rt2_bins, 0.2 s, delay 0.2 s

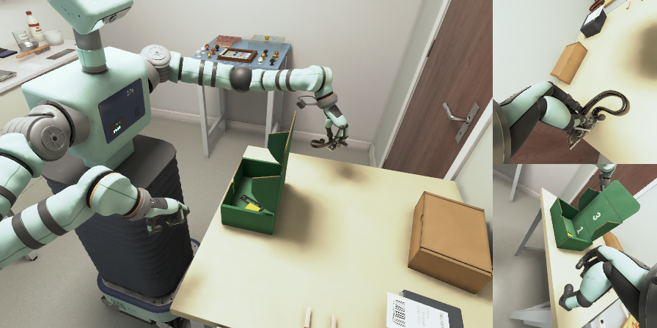R 386 -254 130, 0 0 -100, 68 73 0, 21, tips 14 16 90, 14 63 91, 5 37 62. L 708 231 142, 4 7 -100, -88 47 0, 4, tips 13 -29 105, 18 -45 106, 2 -47 105. Base. Camera 691 -602 677, -25 73 -63, 94 33 1

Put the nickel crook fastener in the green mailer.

0 128 128 128 128 128 128 187 128 128 128 128 128 128 128 128 128 131 122 128 128 128 125 255 128 128 128 128 128 128 128 128 128 128 124 132
